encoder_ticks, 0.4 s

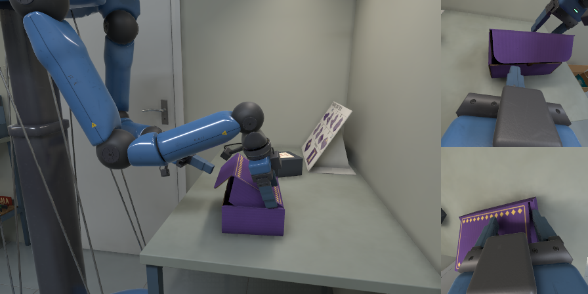R joints -3 17 93 14 -92 14, 595 -132 105, 29 25 -92, -10 -95 -29, 75. L joints -46 -26 118 -48 -39 54, 412 21 118, 89 -25 -38, -27 -96 0, 0. Torso joints 726. Base. Camera 528 -884 412, -9 97 -24, 100 9 0
2010,2240,3112,2203,1003,2211,75,1524,1753,3392,1497,1609,2659,0,726,0,0,2048

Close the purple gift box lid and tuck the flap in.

2008,2238,3104,2203,1007,2206,75,1540,1830,3418,1843,1529,2289,0,726,0,0,2048
